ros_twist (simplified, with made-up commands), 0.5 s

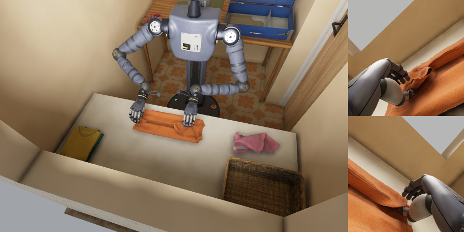R 560 -232 35, 58 0 -82, 82 -1 58, 23, tips 15 28 124, 21 65 125, 4 65 125, -12 66 122, -28 68 110. L 516 62 38, 57 -1 -82, -82 1 -57, 23, tips 15 -28 124, 21 -65 125, 4 -66 125, -12 -66 122, -27 -67 109. Base. Camera 1167 228 1110, -53 -20 -82, -27 96 -6

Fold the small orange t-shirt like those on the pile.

right_twist: {linear: {x: 0.009, y: 0.001, z: 0.006}, angular: {x: 0.00, y: 0.00, z: 0.00}}
right_gripper: {position: 0.036}
right_thumb: {thumb_x: 0.000, thumb_y: -0.013, thumb_z: 0.001}
right_index: {index_x: 0.000, index_y: 0.012, index_z: 0.000}
right_middle: {middle_x: 0.000, middle_y: 0.012, middle_z: 0.000}
right_ring: {ring_x: 0.000, ring_y: 0.014, ring_z: 0.000}
right_little: {little_x: 0.000, little_y: 0.014, little_z: 0.000}
left_twist: {linear: {x: 0.009, y: 0.001, z: 0.006}, angular: {x: 0.00, y: 0.00, z: 0.00}}
left_gripper: {position: 0.036}
left_thumb: {thumb_x: 0.000, thumb_y: 0.014, thumb_z: -0.001}
left_index: {index_x: 0.000, index_y: -0.012, index_z: 0.000}
left_middle: {middle_x: 0.000, middle_y: -0.013, middle_z: 0.000}
left_ring: {ring_x: 0.000, ring_y: -0.011, ring_z: 0.000}
left_little: {little_x: 0.000, little_y: -0.011, little_z: 0.000}
cmd_vel: {linear: {x: 0.000, y: 0.000}, angular: {z: 0.000}}
